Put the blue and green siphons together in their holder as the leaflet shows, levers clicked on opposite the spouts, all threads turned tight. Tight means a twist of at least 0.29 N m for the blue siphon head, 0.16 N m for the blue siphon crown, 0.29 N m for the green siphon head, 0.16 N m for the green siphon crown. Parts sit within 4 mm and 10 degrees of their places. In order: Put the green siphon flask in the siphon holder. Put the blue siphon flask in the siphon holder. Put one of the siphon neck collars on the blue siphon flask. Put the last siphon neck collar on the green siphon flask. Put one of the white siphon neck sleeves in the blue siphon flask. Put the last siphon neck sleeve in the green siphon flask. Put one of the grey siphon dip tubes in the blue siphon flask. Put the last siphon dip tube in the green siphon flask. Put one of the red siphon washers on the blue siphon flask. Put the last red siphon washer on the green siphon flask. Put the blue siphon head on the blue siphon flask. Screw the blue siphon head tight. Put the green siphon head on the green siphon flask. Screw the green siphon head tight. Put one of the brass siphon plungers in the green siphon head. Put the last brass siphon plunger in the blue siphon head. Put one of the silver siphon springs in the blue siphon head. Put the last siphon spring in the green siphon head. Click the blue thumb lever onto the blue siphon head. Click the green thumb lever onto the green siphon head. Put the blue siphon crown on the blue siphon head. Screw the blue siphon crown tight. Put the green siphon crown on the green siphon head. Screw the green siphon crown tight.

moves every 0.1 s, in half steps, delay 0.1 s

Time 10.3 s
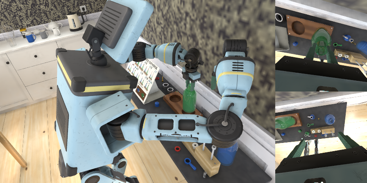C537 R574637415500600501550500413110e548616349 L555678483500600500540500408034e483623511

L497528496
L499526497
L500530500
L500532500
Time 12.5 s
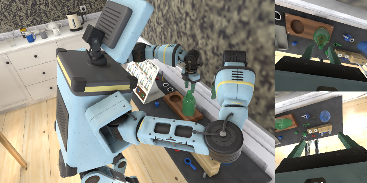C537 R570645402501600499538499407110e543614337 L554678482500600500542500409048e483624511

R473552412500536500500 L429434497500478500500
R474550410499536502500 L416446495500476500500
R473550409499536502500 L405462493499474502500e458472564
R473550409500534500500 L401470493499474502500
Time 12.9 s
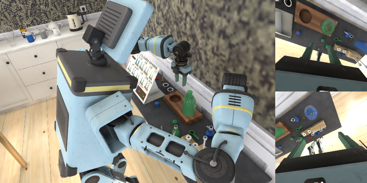C537 R565656383500600500511500401110e532618318 L538664481501600500556500417048e477616524

R477544418500530500500 L399474492499474502500
R481538432500524500500 L397480491499474502500
R485526453497514501500 L398480494499474502500
R490516472 L401480493499474502500
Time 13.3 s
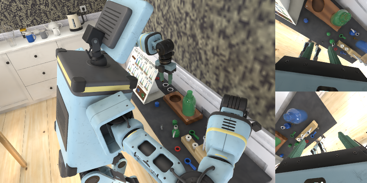C537 R560665367500600500491500400110e518622305 L516659479501600500571500430048e467612536

R496508486 L410482493499478502500
R500502496500500500500 L425486495499486502500
L449492497499492502500
L468494496
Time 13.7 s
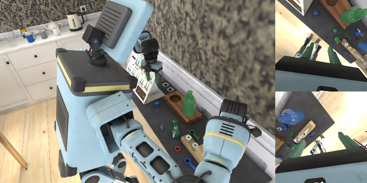C537 R559667364500600499490499401110e514622302 L499655478501600500580499440048e459610543

L485498498
R500500500
hold
hold
B501501500
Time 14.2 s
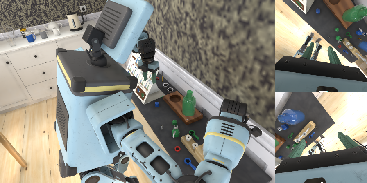C537 R559667364500600499490499401110e514622302 L496655478500600500580500441048e458609544

B503504499
B506508498
B510513498
B514517497
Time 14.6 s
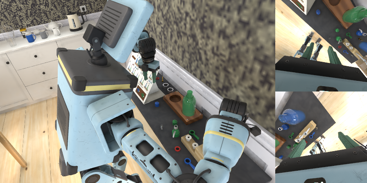C537 R560667366500600499489499401110e514622304 L496655480500600500580500440048e459609546

B517521496
B519524495
B522528495
B525530494
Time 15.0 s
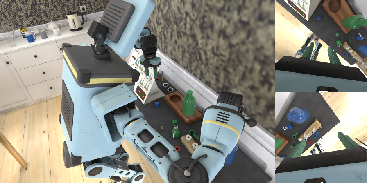C537 R561667377500600499488499401110e515622314 L499655491500600500579500439048e462609557

B527533494
B528535494
B529536493
B530537493
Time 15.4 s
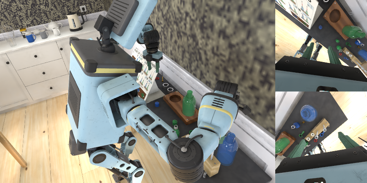C537 R563667393500600499486499401110e516622330 L504655508500600500578500438048e467609574

B530538493
B531538493
B530537493
B529537493
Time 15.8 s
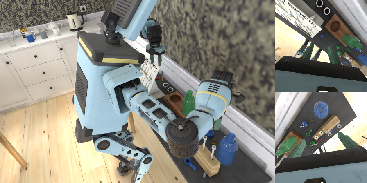C537 R566667411500600499484499401110e518622349 L509655528500600500577500436048e474609593

B528535493
B527533493
B525531494
B522528495
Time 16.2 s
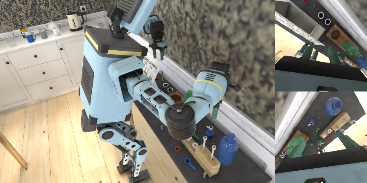C537 R569667427500600499482499402110e519622366 L515655545500600500576500435048e481609612

B520525496
B517521496
B514517496
B510513497
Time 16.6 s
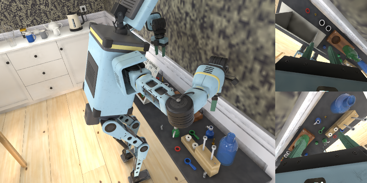C537 R571667438500600499481499402110e521622379 L518655557500600500575500434048e486609625

B507509499
B504505499
hold
hold
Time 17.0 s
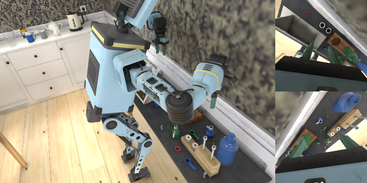C537 R572667441500600499480499402110e522622384 L520655560500600500574500433048e488609630

hold
hold
hold
R504498486500498500500
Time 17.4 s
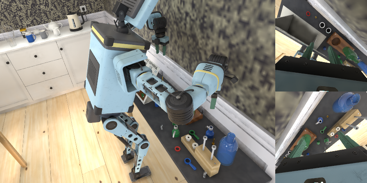C537 R572667441500600499480499402110e522622383 L520655560500600500574500433048e488609630

R509496469500496500500
R515494445500486500500
R522492425500474500460
R525490413500466500460
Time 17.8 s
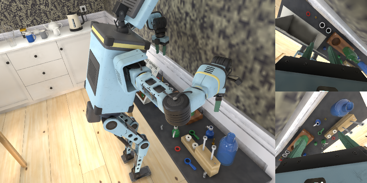C537 R575666433500600499488499401110e519622382 L520655560500600500574500433048e488609630

R527490409500464500460
R528494407500464500500
R527500409500464500500
R525518413498464499500
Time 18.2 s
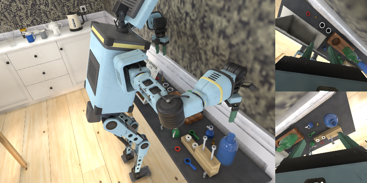C537 R581664413500600500515500401105e513622379 L520655560500600500574500433048e488609630

R523536423498464499460
R516554444500470500471
R507560468500480500500
R503550488498490499500
